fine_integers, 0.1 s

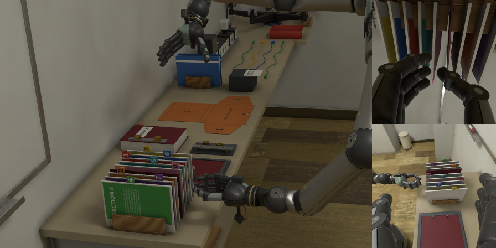R 689 79 410, 1 88 -48, 100 -1 -1, 126, tips 0 -75 145, 23 74 147, 0 74 147, -23 74 147. L 581 366 105, 99 -16 -1, 16 99 3, 8, tips 0 13 144, 23 -12 147, 0 -12 147, -23 -12 147. Base. Camera 156 1902 956, 26 -89 -38, -96 -26 -6
68862,7943,41008,-15773,-15538,-9324,12610,0,-7532,14508,2303,7369,14672,0,7368,14672,-2303,7366,14673,58103,36631,10506,1537,15707,-1016,827,0,1348,14439,2303,-1249,14662,0,-1249,14661,-2303,-1249,14661,0,0,0

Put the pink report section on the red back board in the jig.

68848,7930,41011,-15769,-15536,-9328,12610,0,-7528,14510,2303,7360,14675,0,7360,14675,-2303,7360,14675,58609,36492,10743,1487,15719,-1070,867,0,1387,14452,2303,-1260,14623,0,-1260,14623,-2303,-1260,14623,3,16,0
